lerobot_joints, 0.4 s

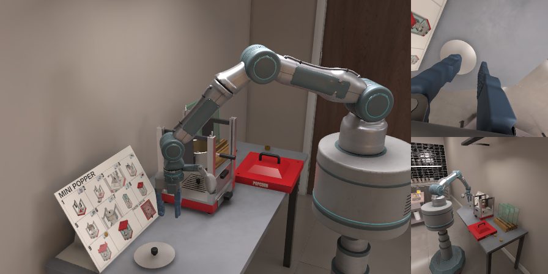R joints -51 64 74 0 43 -74, 452 511 154, -1 -2 -100, -82 -57 2, 37. Torso joints 310. Base. Camera -417 1404 959, 59 -71 -39, -77 -64 0
{"j1.pos": -50.5, "j2.pos": 64.3, "j3.pos": 73.7, "j4.pos": -0.2, "j5.pos": 42.8, "j6.pos": -74.0, "grip.pos": 41, "t1.pos": 310.0, "forward.pos": 0.0, "left.pos": 0.0, "turn_left.pos": 0.0}

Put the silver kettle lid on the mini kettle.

{"j1.pos": -52.0, "j2.pos": 77.8, "j3.pos": 53.0, "j4.pos": 0.0, "j5.pos": 49.3, "j6.pos": -95.8, "grip.pos": 41, "t1.pos": 310.0, "forward.pos": -0.1, "left.pos": -0.1, "turn_left.pos": 0.0}
